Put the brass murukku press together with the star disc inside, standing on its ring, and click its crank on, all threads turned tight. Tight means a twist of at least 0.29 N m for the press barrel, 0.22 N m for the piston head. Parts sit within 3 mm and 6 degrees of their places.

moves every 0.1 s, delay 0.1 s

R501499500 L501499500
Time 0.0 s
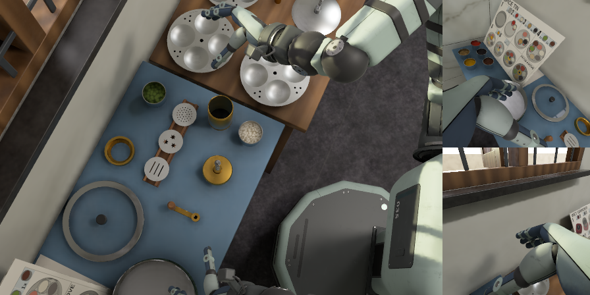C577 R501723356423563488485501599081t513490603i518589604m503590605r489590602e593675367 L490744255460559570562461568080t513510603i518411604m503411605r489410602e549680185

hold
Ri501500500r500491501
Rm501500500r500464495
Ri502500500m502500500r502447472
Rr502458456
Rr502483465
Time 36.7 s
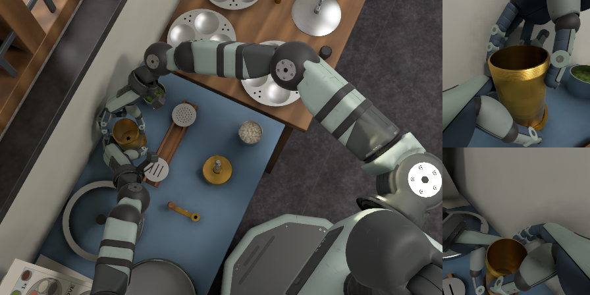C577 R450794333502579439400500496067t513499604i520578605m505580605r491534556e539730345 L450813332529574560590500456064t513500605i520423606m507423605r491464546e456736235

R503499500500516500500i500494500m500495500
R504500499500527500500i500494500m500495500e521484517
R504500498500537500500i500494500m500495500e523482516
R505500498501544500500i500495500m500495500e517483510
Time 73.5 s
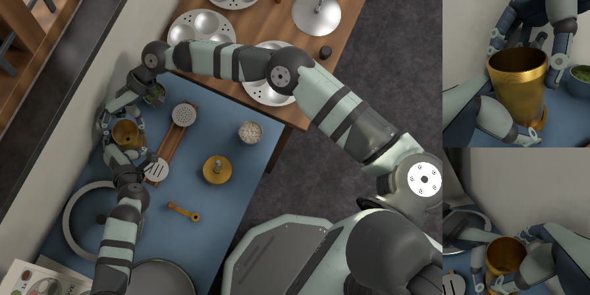C577 R450795333504579439400500494061t513501605i520573605m505576605r491534555e538732344 L450813332529574560590500456064t513500605i520423606m506423605r491464546e456736235

Rt500498500i500494500m500495500
R501500499500504500500i500499500m500495500
R502500499500514500500m500495500
R504499500500526500500m500495500
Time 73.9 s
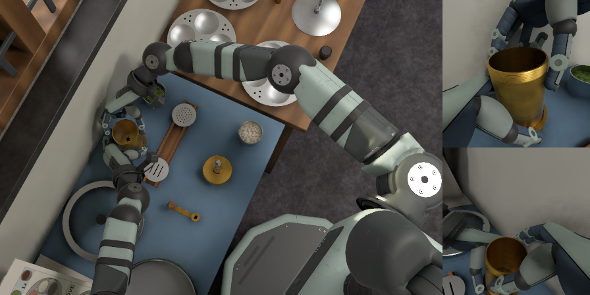C577 R450795333501579439400500499058t513499605i520569605m505570605r491534555e538731345 L450813332529574560590500456064t513500605i520423606m506423605r491464546e456736235

R505499499500537500500m500495500
R505500498500544500500m500499500
R505500496501548500500t500508501i500496500m500496499e506484501
R505500496501551500500t500511501i500495500m500495499r500500499
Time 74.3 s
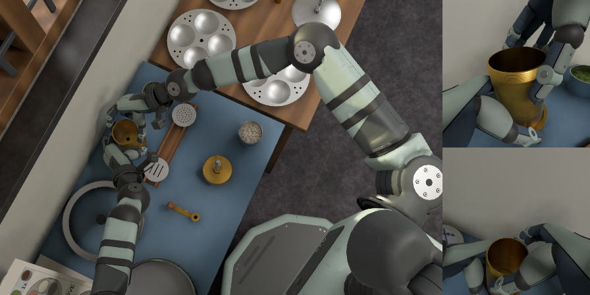C577 R451795333468579448416501554057t512498605i520569605m505567606r491534555e546719350 L450813332529574560590500456064t513500605i520423606m506423605r491464546e456736235

R504499496501543501500t500503501i500499500m500498500
R502499496501531501500t500498500i500502500m499500500r500500501
R500499498500509500500t501497500i500502500m500501500r500500501
R499500501500485499500i500502500
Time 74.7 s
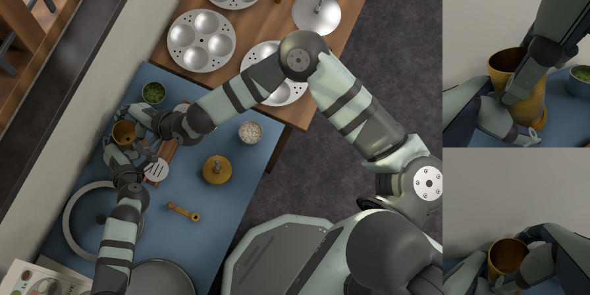C577 R451795332445579472455500589058t512499605i520569605m505570606r491534555e541716345 L450813332529574560590500456064t513500605i520423606m506423605r491464546e456736235

R499501503500466499500t501497500i500502500
R497500503500454500500t500497500i500504500m500502500
R496498503499451501500t500494499i500508500m500507500
R496498502499451501500t500494498i500512500m500512499
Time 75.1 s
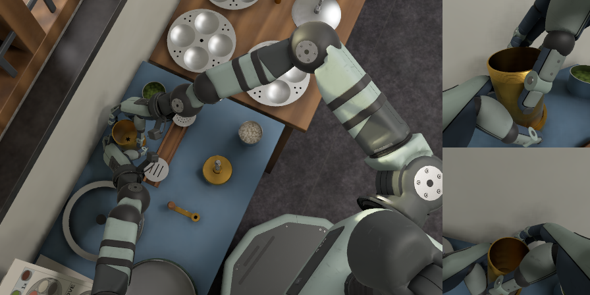C577 R450795333467579449417501555065t513494605i520573605m505571606r491534556e546717349 L450813332529574560590501456064t513500605i520423606m506423605r491464546e456736235

R497499501500456501500t500501500i500495500m500495499
R498499500500464501500t500502501i500495500m500495500
R500499499500476500500i500496500
Ri500498500m500497500
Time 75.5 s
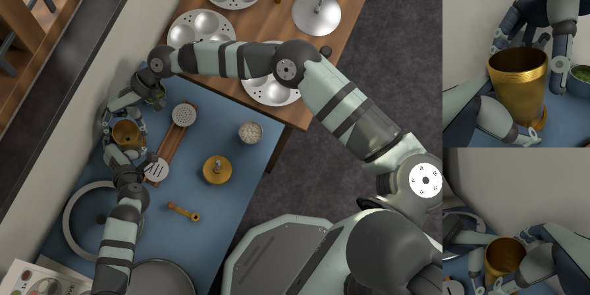C577 R450795333500579439400500500067t513493604i520573605m505571606r491534556e540728346 L450813332529574560590500456064t513500605i520423606m506423605r491464546e456736235

R502499499500504500500i500496500m500495500
R503499500500515500500m500495500
R503499500500526500500i500496500m500498500
R504500499500536500500i500495500m500500499e519476513
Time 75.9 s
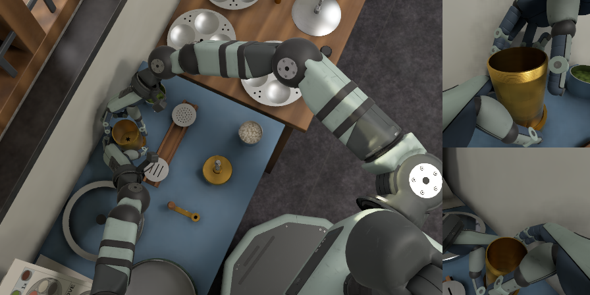C577 R450795333494579439401500510063t513494604i520570606m506568606r491534556e541727346 L450813332529574560590500456064t513500605i520423606m506423605r491464546e456736235

R505500498500543500500i500495500e516479509
R506500497501549500500i500498500e505483500
R505500497501551500500t500504501m500497500
R503499496501543501500t500503501i499503501m500501501
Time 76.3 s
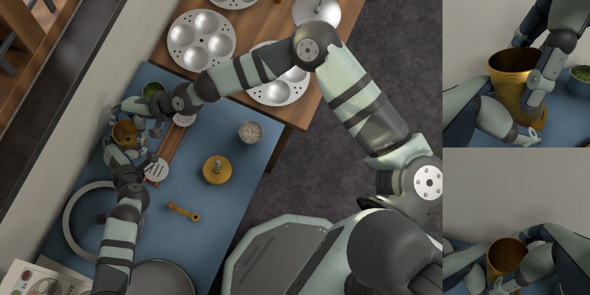C577 R451795333458579455428501570062t513494604i520568606m506569605r491534556e547717350 L450813332529574560590501456064t513500605i520423606m506423605r491464546e456736235

R502498496501529501500t500502500i499510500m500509500
R500499498501506500500t501500500i500515500m500514500
R499501501500483499500i500512499m500512499
R498501504499464499500m500507500
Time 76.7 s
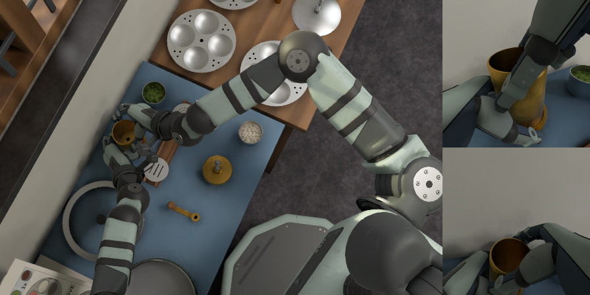C577 R451795332447579469450500586072t513496605i520581606m506579606r491534555e541716345 L450813332529574560590500456064t513500605i520423606m506423605r491464546e456736235

R497499504499452500500
R497498503500449501500
R496498502500451501500t499500500
R496498501500457501500t499499500i500496500m500496500
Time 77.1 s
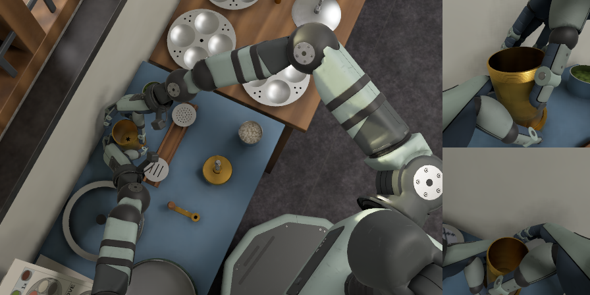C577 R450795333478579443407501536076t513495605i520583605m506584606r491534556e546719350 L450813332529574560590501456064t513500605i520423606m506423605r491464546e456736235

R498499500500466501500i500495500
R500499499500479500500i500495500m500496500
R502499498500493500500i500496500m500495500
R502499499500506500500i500495500
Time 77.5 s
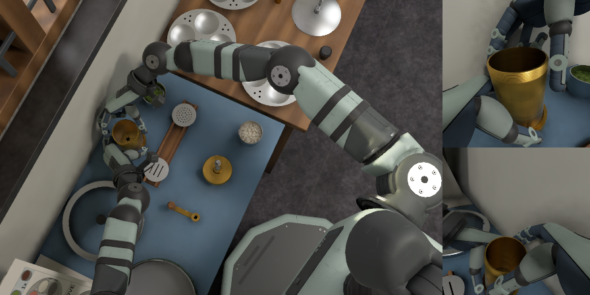C577 R450795333503579439400500495072t512494605i520578605m506579606r491534556e538731344 L450813332529574560590500456064t513500605i520423606m506423605r491464546e456736235

R503499500500517500500i500495500m500495500
R504499499500528500500i500495500m500495500
R505500499500538500500i500495500m500495500e520475513
R505500498500545500500i500495500m500495500e515480508
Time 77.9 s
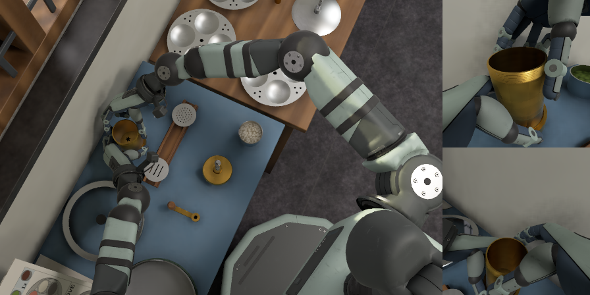C577 R450795333484579441403500526066t512494604i520572605m506573606r491534556e543723348 L450813332529574560590501456064t513500605i520423606m506423605r491464546e456736235

R505500497501550500500i500495500m500495500
R504499496501550500500t500504500i500511500m500510500
R503499495501540501500t501501500i500516500m500515500
R501498497501524501500i500515499m500513499
